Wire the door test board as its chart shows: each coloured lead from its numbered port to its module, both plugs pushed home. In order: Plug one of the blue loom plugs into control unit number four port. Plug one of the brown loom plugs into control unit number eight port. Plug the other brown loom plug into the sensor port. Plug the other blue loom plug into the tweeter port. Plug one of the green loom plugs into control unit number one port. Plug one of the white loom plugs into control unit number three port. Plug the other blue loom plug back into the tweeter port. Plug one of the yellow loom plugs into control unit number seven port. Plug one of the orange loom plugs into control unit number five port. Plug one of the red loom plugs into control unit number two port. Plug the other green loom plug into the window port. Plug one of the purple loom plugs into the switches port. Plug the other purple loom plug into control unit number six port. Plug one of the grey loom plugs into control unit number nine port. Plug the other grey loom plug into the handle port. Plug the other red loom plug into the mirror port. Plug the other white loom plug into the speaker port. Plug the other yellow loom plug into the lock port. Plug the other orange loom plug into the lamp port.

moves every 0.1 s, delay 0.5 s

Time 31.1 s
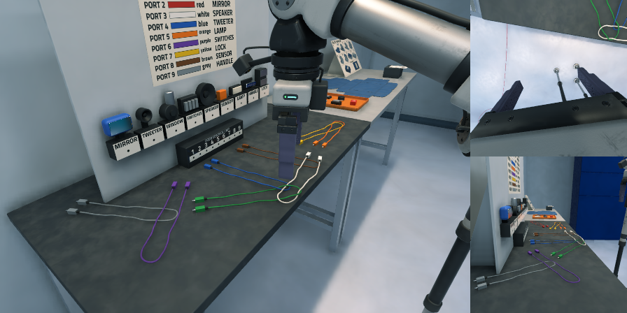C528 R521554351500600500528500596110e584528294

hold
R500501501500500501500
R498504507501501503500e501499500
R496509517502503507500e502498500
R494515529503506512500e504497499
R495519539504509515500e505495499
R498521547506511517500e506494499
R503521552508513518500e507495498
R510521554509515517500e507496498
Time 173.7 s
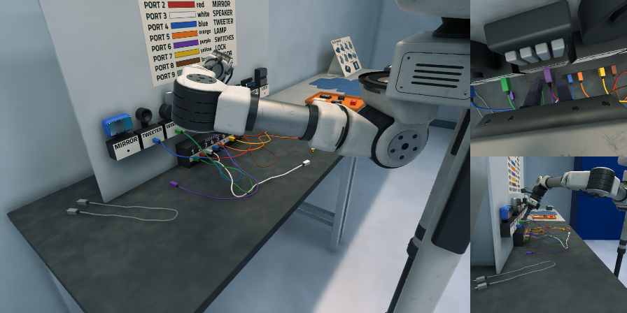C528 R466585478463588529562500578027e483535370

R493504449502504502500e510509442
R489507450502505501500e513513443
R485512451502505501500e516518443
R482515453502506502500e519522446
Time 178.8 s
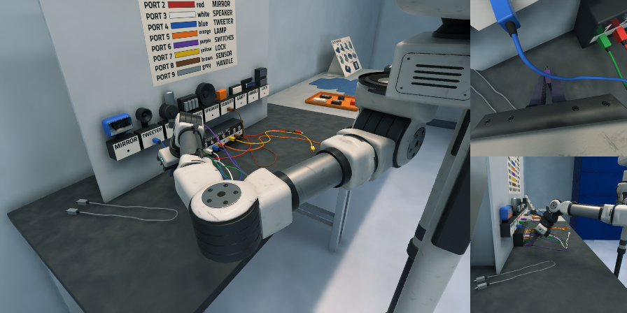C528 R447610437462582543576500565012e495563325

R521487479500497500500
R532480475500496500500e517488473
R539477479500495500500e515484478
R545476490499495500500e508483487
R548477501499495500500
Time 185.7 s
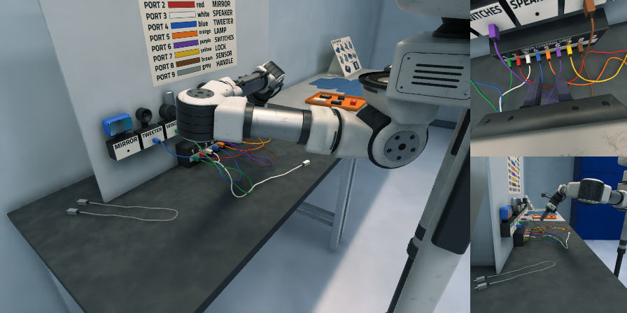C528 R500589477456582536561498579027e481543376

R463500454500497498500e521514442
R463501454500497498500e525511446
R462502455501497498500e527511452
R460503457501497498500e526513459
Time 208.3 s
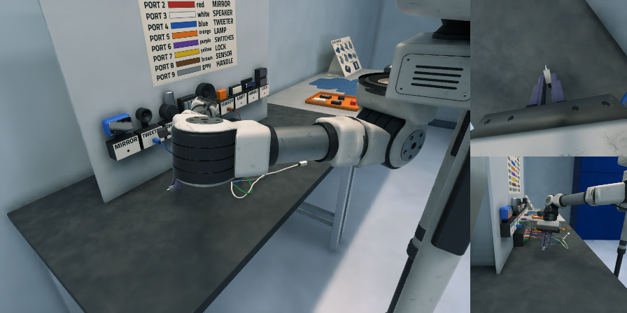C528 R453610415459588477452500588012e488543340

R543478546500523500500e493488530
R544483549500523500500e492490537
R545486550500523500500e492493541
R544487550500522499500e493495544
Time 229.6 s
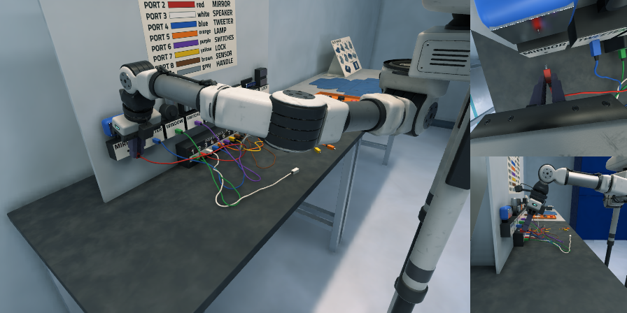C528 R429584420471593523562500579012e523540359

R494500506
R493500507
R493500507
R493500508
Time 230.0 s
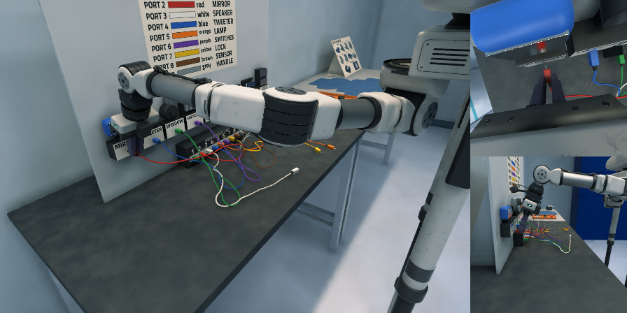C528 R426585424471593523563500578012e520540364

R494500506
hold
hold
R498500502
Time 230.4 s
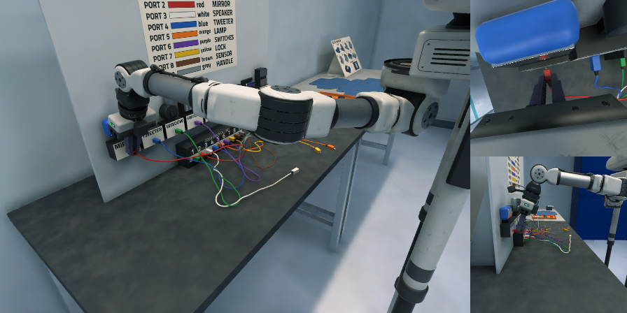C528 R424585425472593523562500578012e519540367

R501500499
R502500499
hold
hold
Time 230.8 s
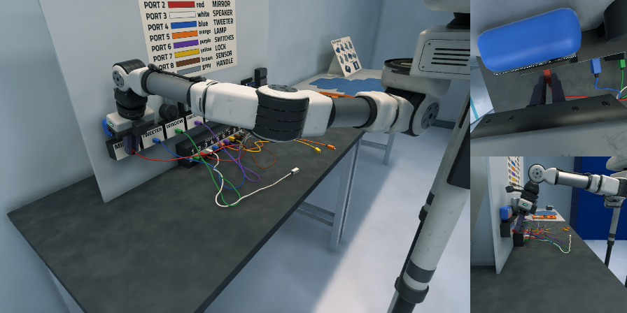C528 R423585426472594522562500578012e518540369

R501499500500500500515
hold
hold
R502499499
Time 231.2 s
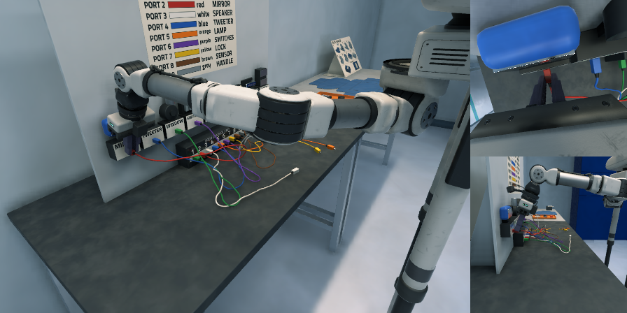C528 R423585426471593523562500578012e519540367

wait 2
R500499499
R503489497
R509477494500501500500
R525470490500505500500e515483479
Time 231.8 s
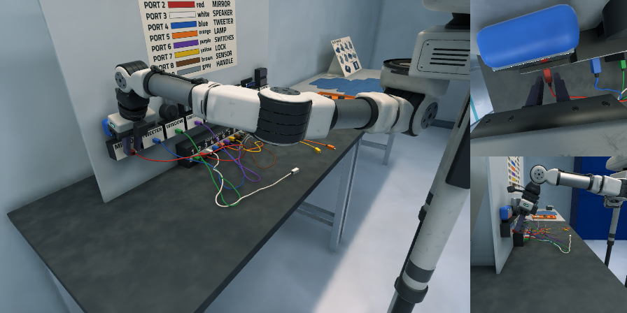C528 R423585426470593523562500578021e519540366

R541472489500510500500e523484467
R554483495501517500500e526493462
R561496504501523500500e525505463
R564506511501527500500e523512467
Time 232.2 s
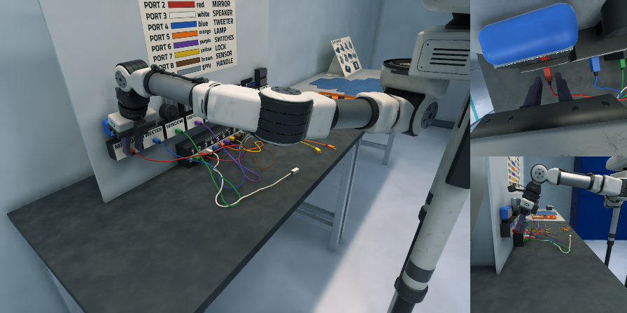C528 R424583425470593523562500578027e519540366

R565509514501529500500e520516472
R565512516502531500500e516519478
R564513518502532500500e512521483
R563515520502533500500e508523488
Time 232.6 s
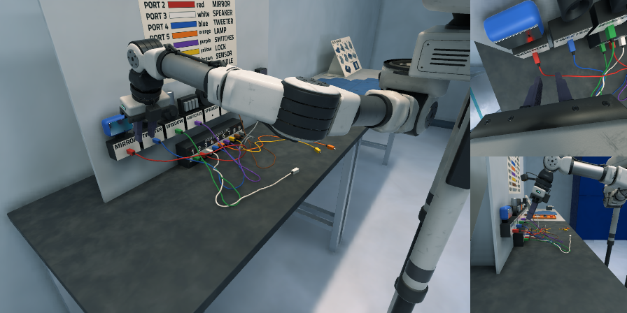C528 R439573422473592528572500569027e528534354

R562516521502534499500e504522493
R563518521502534499500e501522497
R563518520502533499500e498521501
R562519519502531499500e497522501
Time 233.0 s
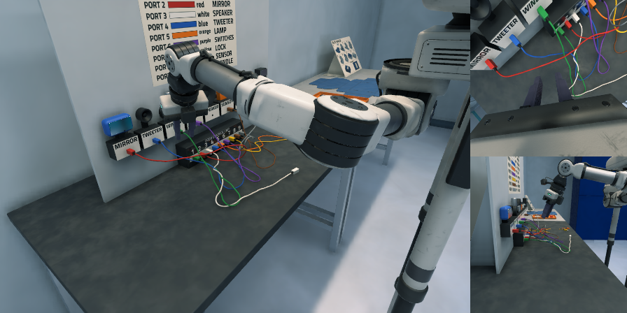C528 R465576428485592537593501536027e537540342

R561522516502530498500e496521504
R560526514501529498500e495521505
R559527512501527499500e495521506
R555526511501524499500e494520508
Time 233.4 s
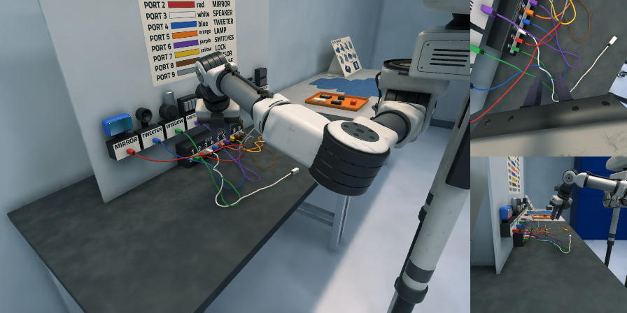C528 R491582437504591542599501490027e539549339

R549524509501521498500e494517508
R541522508501517498500
R534520507501513499500
R526517507500507500500
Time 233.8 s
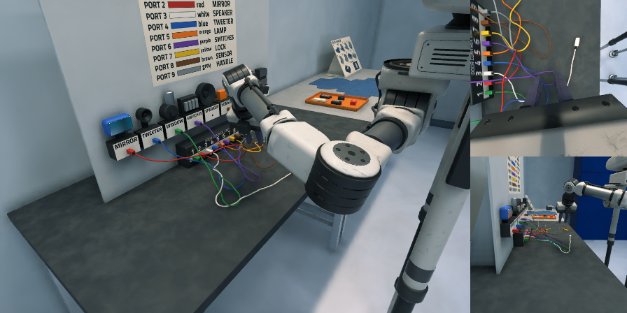C528 R516591444522589539586500449027e538557340

R518514506500503500500
R511510504
R506506503
R502503501
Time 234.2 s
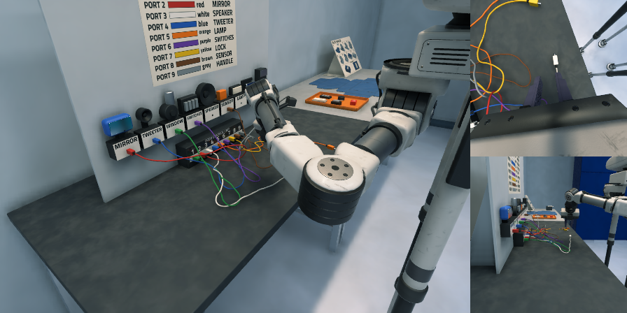C528 R536601448535589531567500426027e536564343

R501502500
hold
hold
hold
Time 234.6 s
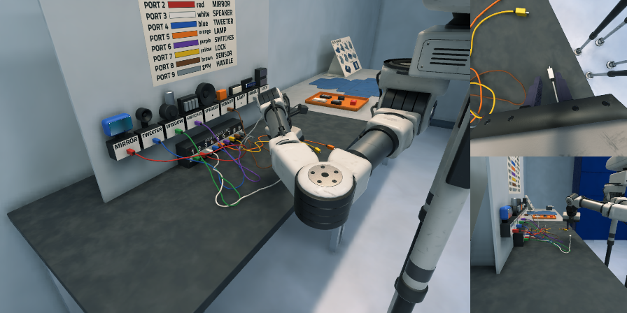C528 R544607451537588529561500421027e534569345

R501513501500499500500e501502500
R502525501500497500500
R503527501500497500500
R502522500500498500500
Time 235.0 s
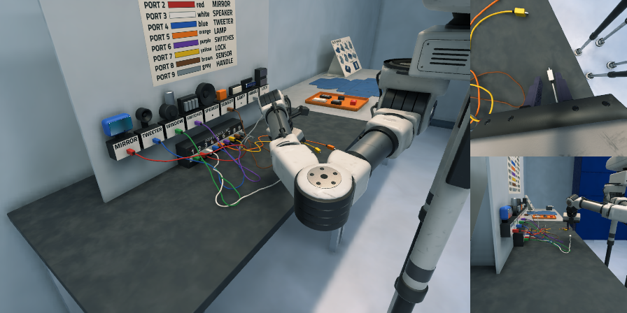C528 R546608451537588529562500421027e534569345

R501517500
R500512500
R500507500
R500504500
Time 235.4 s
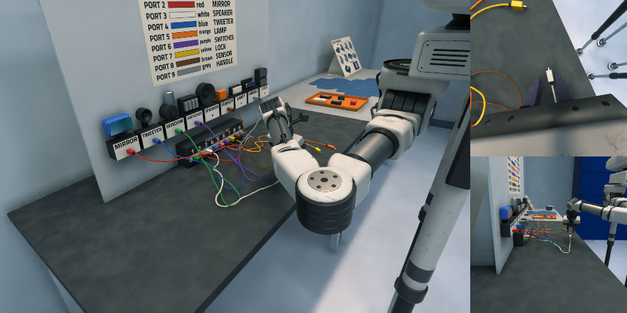C528 R546615452536588530564500423027e535571344

R499502500
hold
hold
hold
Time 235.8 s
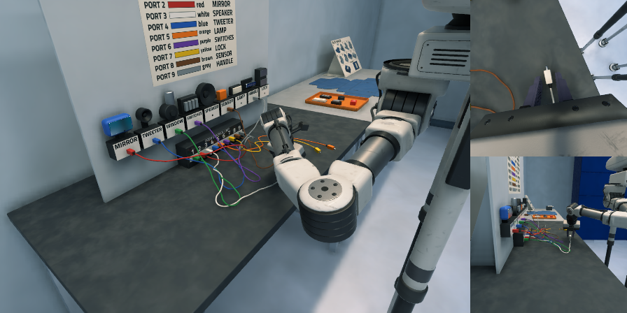C528 R547621452536588530564500423027e537575344

R500500500500500500473
hold
hold
hold
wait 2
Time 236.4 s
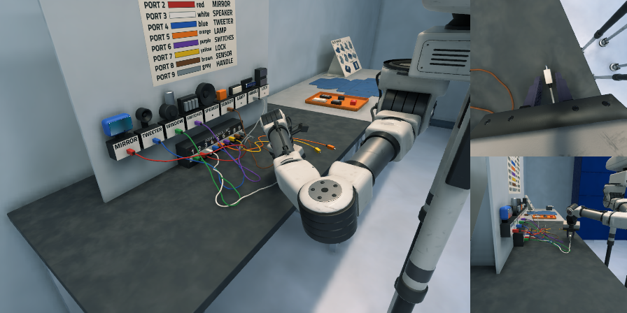C528 R546622452536588530564500423027e537575344

R500495500
R501485500
R501476500
R500470500e494483502
R500475500
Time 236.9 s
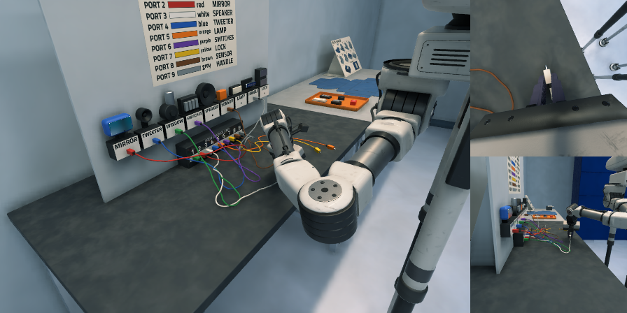C528 R546622452536588530564500423012e537575344

R500487500
hold
R500500500
hold
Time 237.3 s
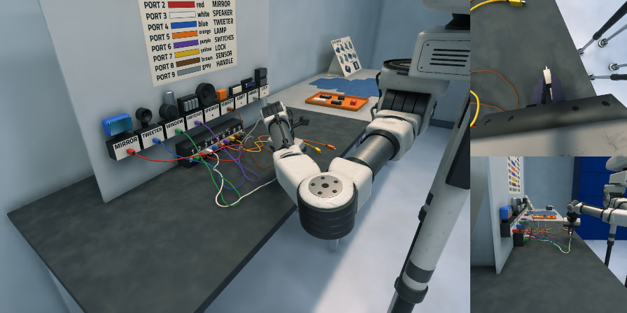C528 R547615452536588530564500423012e536573344

R496497503500494500500
R488491508500484500500
R480484514500473500500
R474478518500465500500e498480499
R470475520500461501500
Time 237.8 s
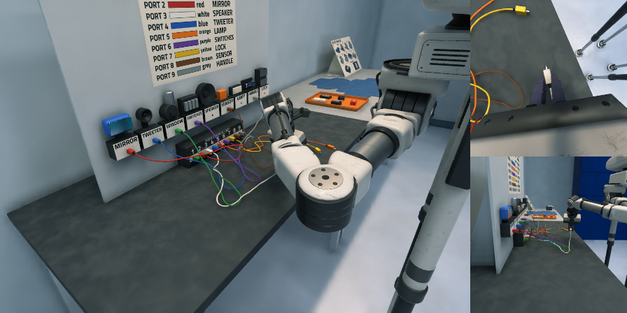C528 R546610452536588530564500423012e535569344

R468475520500459501500
R466475521501458500500
R464475522501458500500
R462476523501458500500e483464524
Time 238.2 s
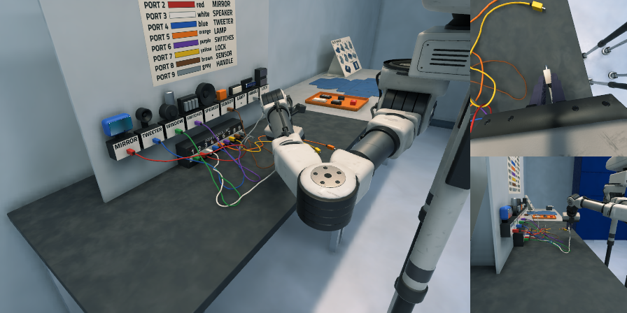C528 R542606455529588537579500438012e535567344

R460477523500458500500e481460530
R458477525500459501500e480460537
R455478528500460501500e479464545
R455483529501467500500e482472546
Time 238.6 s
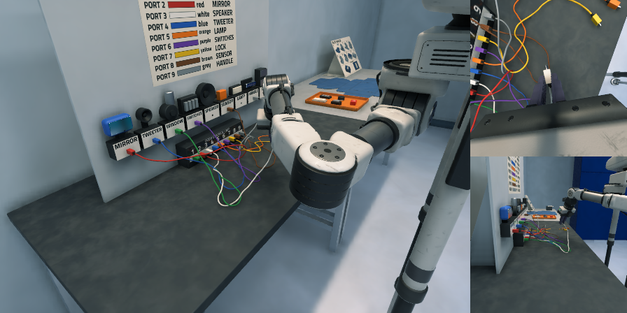C528 R529596463504589546600500491012e532557346

R457490529501477500500
R462498527500486500500
R468505524500493500500
R474508520500497500500
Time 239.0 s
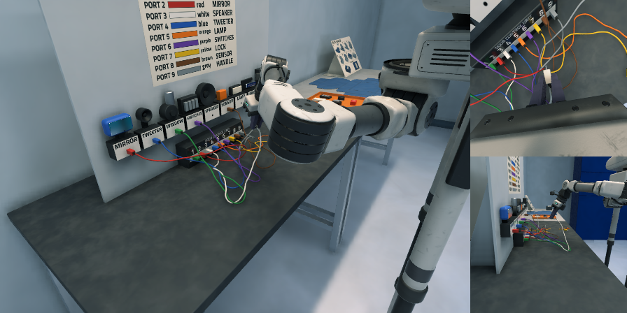C528 R512586472477588541587500548012e524541357

R481510515e494505517
R487508510e497501510
R492505506e498502506
R496502504
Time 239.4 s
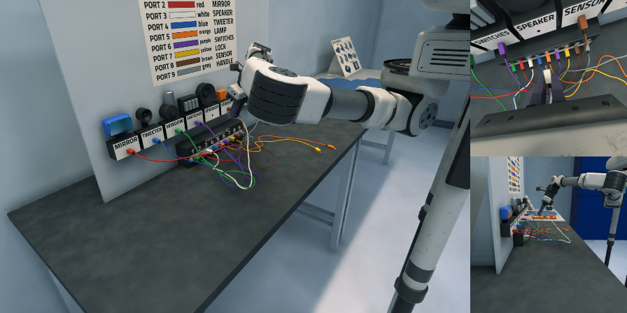C528 R496581482465588531566500575012e516533375

R498501502
hold
hold
R500501500
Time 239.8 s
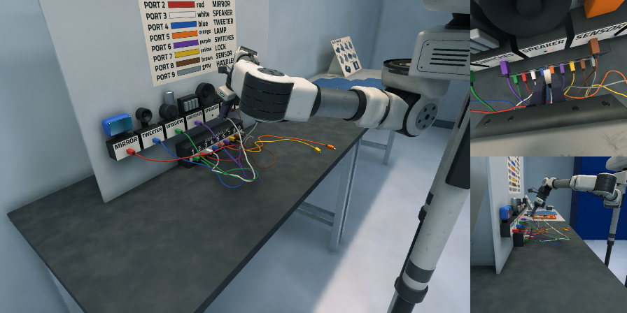C528 R485585490464588529563500578012e514535382

hold
hold
hold
R498500504
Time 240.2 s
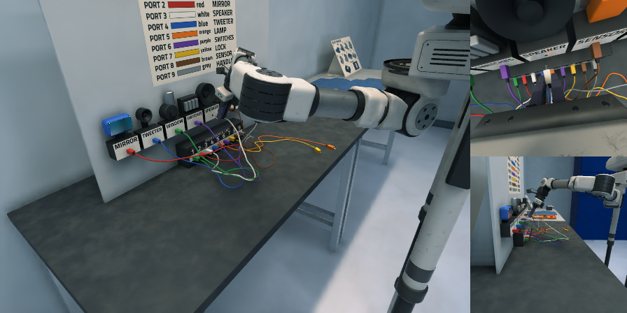C528 R484585491464588530563500578012e513536383

R497501509
R495501510
R494501507500499501500
R493500505
R494500505
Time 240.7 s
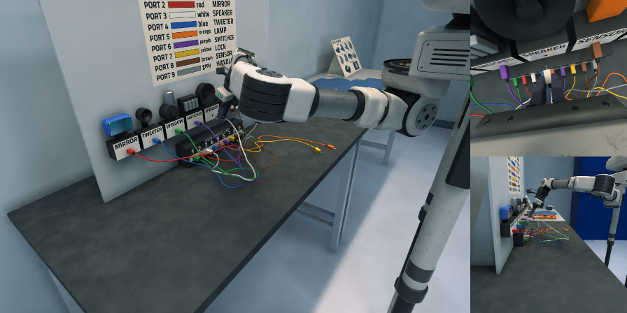C528 R484586491464588530563500578012e513536383

R494500506
R493500506
R493500506
R492501507
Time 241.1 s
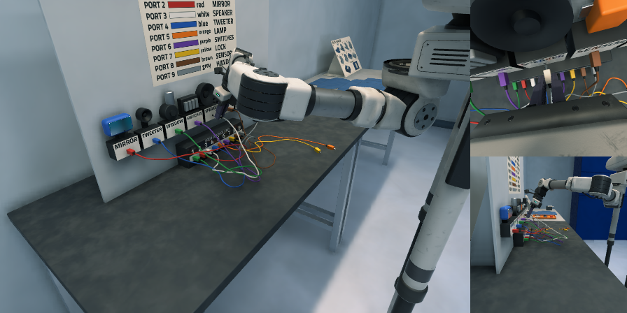C528 R482586495463588529562500578012e512537387

hold
hold
R495501505
hold
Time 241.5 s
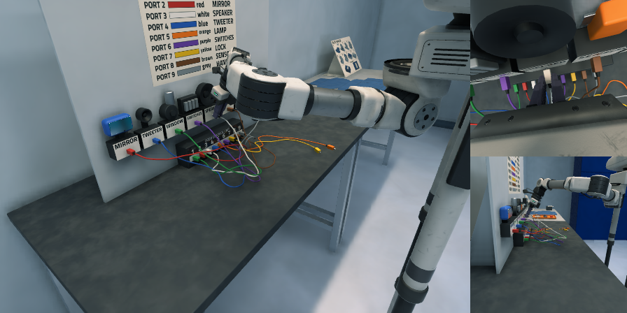C528 R480586496463589528562501578012e511537389

hold
R498500502e501497497
R501500499
R502500499
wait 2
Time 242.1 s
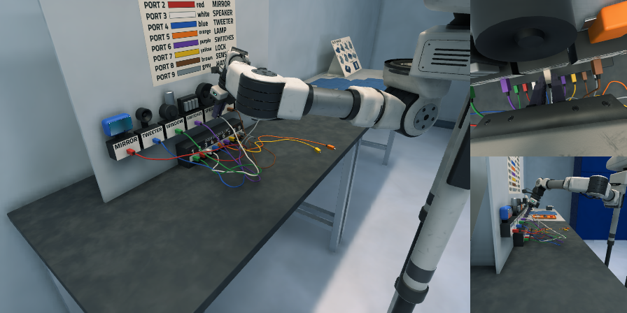C528 R479586497464589528562501578012e511537390

R502500499500500499515
hold
hold
hold
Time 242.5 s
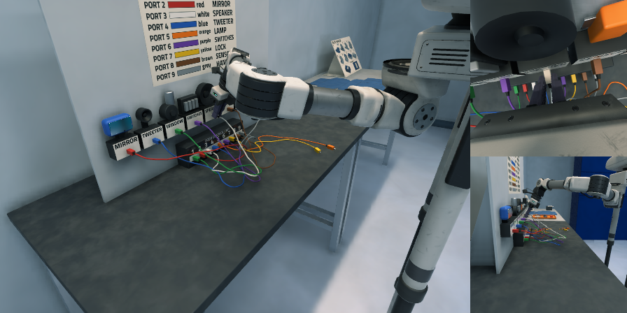C528 R479586497462588529562501578012e512536389

R501496499
R504486497
R512475493500503500500
R526470487500511500500e508486479
R537473485500521500500
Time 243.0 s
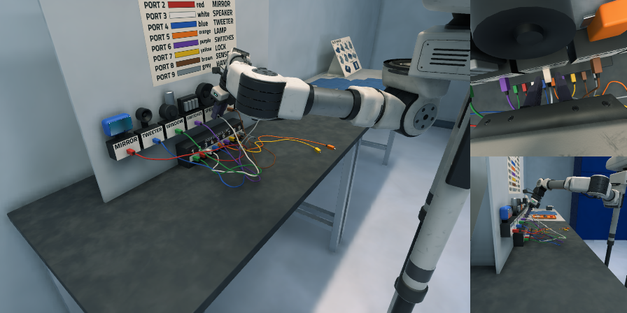C528 R480586496463588529562500578027e512537389

R542485489500532500500
R543498494499540500500e502520478
R543505497499544500500e500525483
R543506499500545499500e498527492
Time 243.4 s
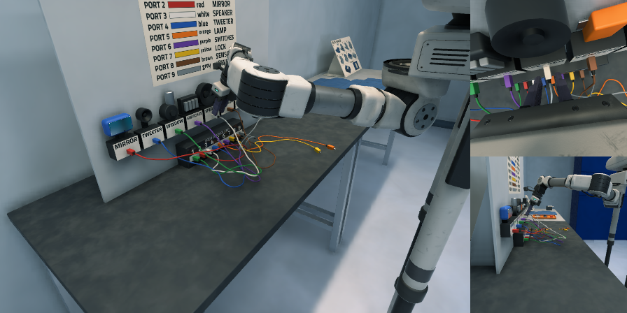C528 R482581495463588530563500578027e512534387

R542506500500545499500e496528500
R541509502500545499500e494528508
R540510504500544499500e493526515
R539511504500544499500e492523523
